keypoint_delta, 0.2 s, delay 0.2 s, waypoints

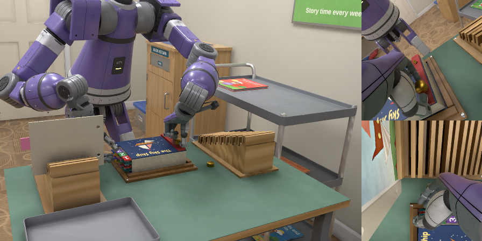R -189 447 1020, 86 50 -11, -49 87 6, 27, tips 15 26 124, 21 68 125, 4 68 125, -12 69 122. L 9 464 1154, -1 100 0, 49 0 -87, 18, tips 17 -24 107, 17 -70 108, 6 -44 74, -10 -40 66. Base. Camera 538, 1 31 95, 100 -4 0

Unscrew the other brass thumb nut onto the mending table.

R500499500503496500498504501t500500500i500501500m500499500r500500500 L500500499497500504507500499t501498500i500502500m500500500r500500500 B499500500
